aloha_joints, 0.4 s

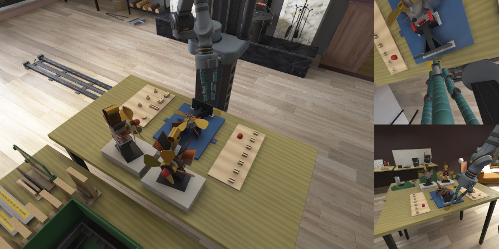R joints 39 -93 19 134 -52 5 83, 426 200 73, 29 30 -91, 36 -92 -19, 27. Torso joints 715. Base. Camera 1177 529 745, -59 -35 -73, -52 85 1
[0.688, -1.617, 0.331, 2.339, -0.916, 0.082, 1.456, 0.21, 0.715, 0.000, 0.000, 0.000]

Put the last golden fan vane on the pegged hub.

[0.958, -1.858, 0.532, 2.150, -0.981, 0.056, 1.508, 0.21, 0.715, 0.000, 0.000, 0.000]
